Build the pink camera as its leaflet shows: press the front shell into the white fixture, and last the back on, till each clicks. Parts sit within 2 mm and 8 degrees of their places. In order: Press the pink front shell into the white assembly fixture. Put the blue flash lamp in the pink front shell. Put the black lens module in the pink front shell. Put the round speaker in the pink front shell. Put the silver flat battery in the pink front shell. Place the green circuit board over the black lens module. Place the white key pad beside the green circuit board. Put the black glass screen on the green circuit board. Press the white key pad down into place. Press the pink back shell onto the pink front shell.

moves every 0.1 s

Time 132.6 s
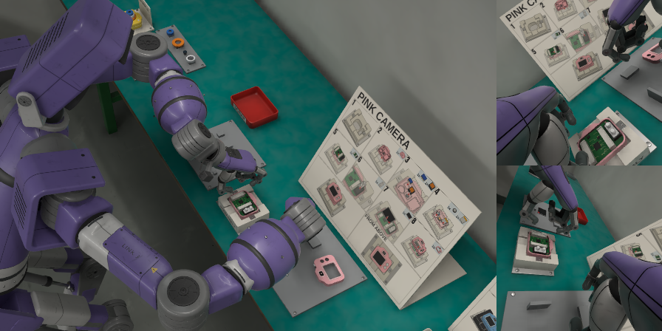C549 R523838487500600501509499600027t516518606i516577608m506543574r490540566e468789415 L494841522501600496405500468027t515482606i516424608m506456574r490460566e439791583

L493499521501519500500i500499500
L493499521500518500500
L493500520500518500500e482495530
L493500520500518500500
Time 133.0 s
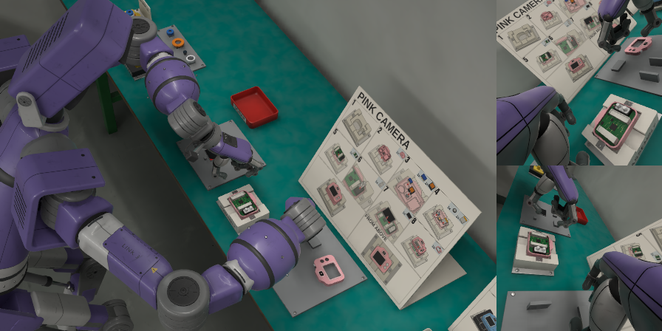C549 R523838487500600501509499600027t516518606i516577608m506543574r490540566e468789415 L491840529501600497400500492027t516482606i516424607m506456574r490460566e432790597

L493500521500518500500
L493500521500518501500
L494500520500517501500
L494500520500517500500
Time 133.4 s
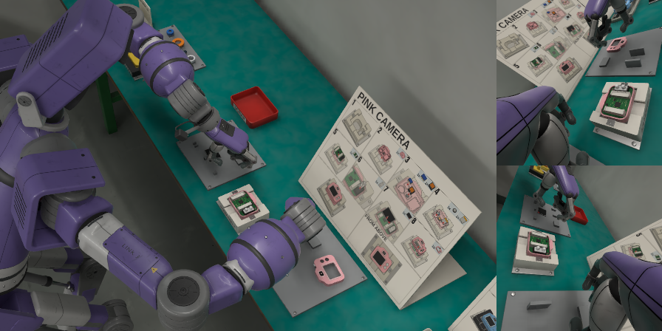C549 R523838487500600501509499600027t516518606i516577608m506543574r490540566e468789415 L488840538499600498402500519027t516482606i516424607m506456574r490460566e423789607

L493500521501518500500
L493500521501518500500
L493500521500518500500e481494516
L493501520500518500500e483493514
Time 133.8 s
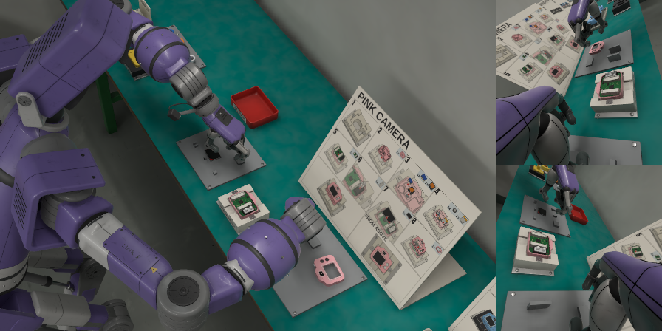C549 R523838487500600501509499600027t516518606i516577608m506543574r490540566e468789415 L485840548499600499411500546027t516482606i516424607m506456574r490460566e415787615

L493502521500518500500
L494503521500518500500
L494504520500518500500
L494507520501519500500
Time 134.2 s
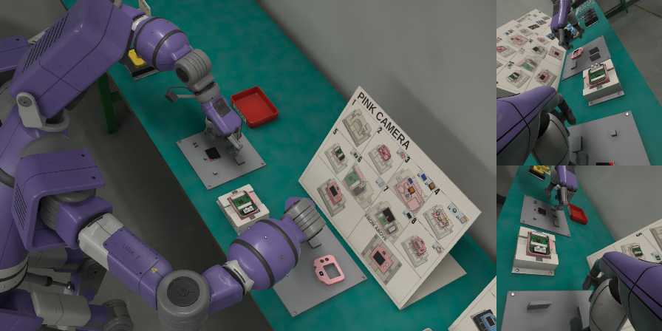C549 R523838487500600501509499600027t516518606i516577608m506543574r490540566e468789415 L483841555499600499425500566027t516482606i516424607m506456574r490460566e409787619

L494510518501519500500
L494513515500518500500
L495516512500518499500
L497518509500518499500
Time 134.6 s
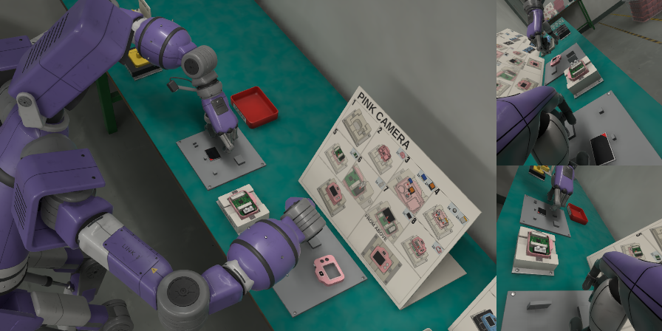C549 R523838487500600501509499600027t516518606i516577608m506543574r490540566e468789415 L480848563500600500448500585027t516482606i516424607m506456574r490460566e406792621

L499517505500516500500
L500511501501509500500
L500505500501503500500
hold
hold
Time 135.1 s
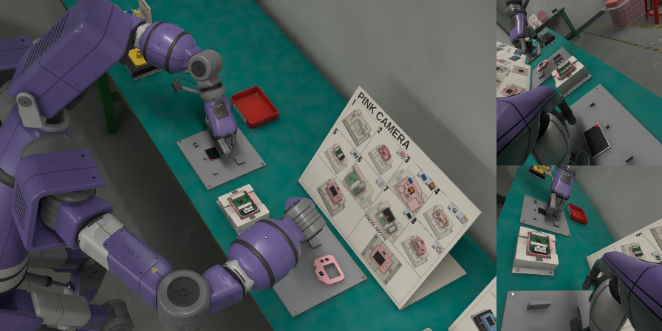C549 R523838487500600501509499600027t516518606i516577608m506543574r490540566e468789415 L480851563500600500458500591027t516482606i516424607m506456574r490460566e407796619

L494505498e497498502
L489510496
L491513497
L496513498
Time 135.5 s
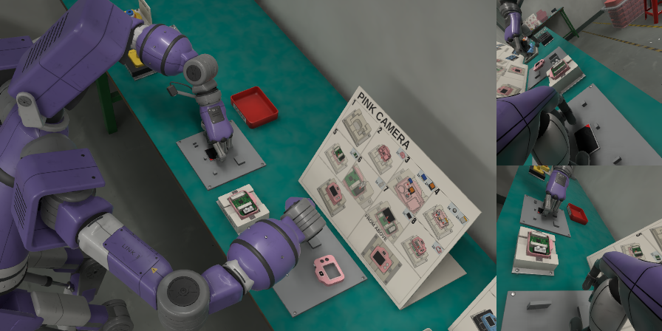C549 R523838487500600501509499600027t516518606i516577608m506543574r490540566e468789415 L477854562500600500458500591027t516482606i516424607m506456574r490460566e406796620

L499508499
L500503500
hold
hold
Lt500498500i500503500
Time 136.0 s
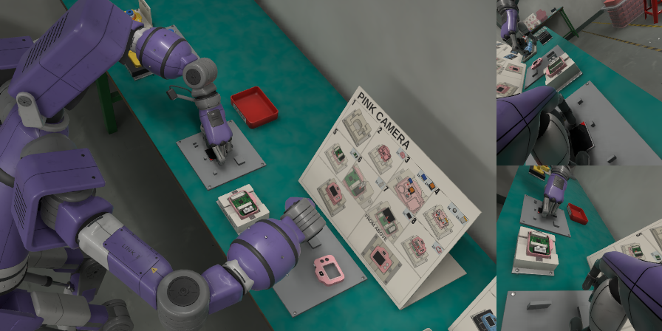C549 R523838487500600501509499600027t516518606i516577608m506543574r490540566e468789415 L477857562500600500458500591027t516482606i516424607m506456574r490460566e405797620

Lt500495500i500505500
hold
Li501505500
Lt500502500i500501500
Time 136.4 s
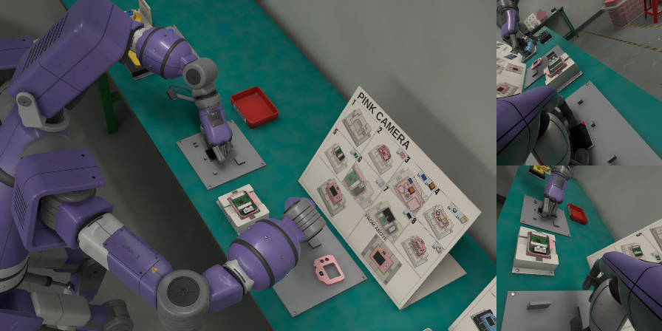C549 R523838487500600501509499600027t516518606i516577608m506543574r490540566e468789415 L477857562500600500458500591022t516479607i517428608m506456574r490460566e405797620

Lt500500499i500502499m500500499r500500499
Lm500500497r500500497
Li500502499
L500499500t500498500i500503500m500500497r500500497
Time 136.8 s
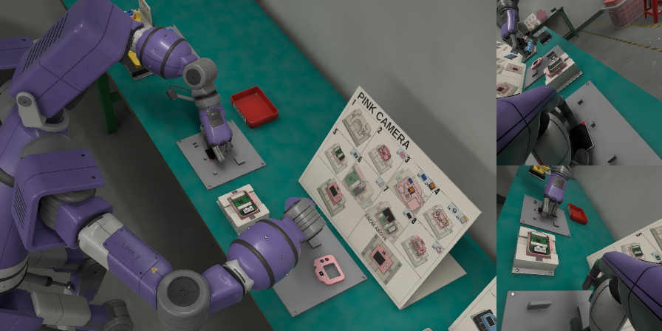C549 R523838487500600501509499600027t516518606i516577608m506543574r490540566e468789415 L477857562500600500458500591022t516480606i517428607m506456571r490460563e405797620

L500492500m500500497r500499498
L500486500r500499498
L500489500
hold
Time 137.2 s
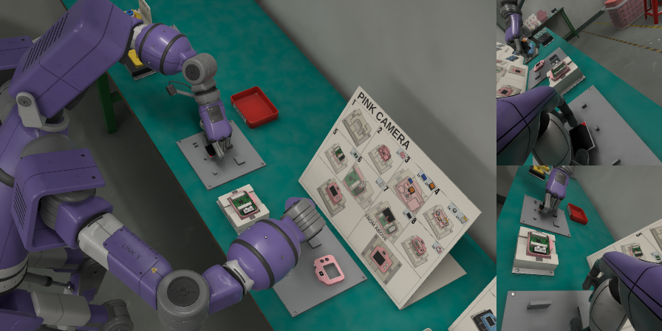C549 R523838487500600501509499600027t516518606i516577608m506543574r490540566e468789415 L477853562500600500458500591022t516480607i517428608m506456569r490459561e405796620

hold
hold
L503485494
L506471486499499501500
L512470472499498502500e520485490
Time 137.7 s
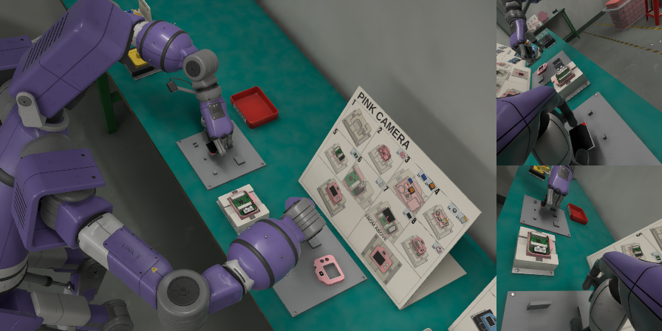C549 R523838487500600501509499600027t516518606i516577608m506543574r490540566e468789415 L478847559500600500457500590022t516480607i517428608m506456569r490459561e407793619

L517480460499498502500e531487481
L521489451499498502500e535491475
L521496450499497501500e533496472
L521499449499497501500e533499468
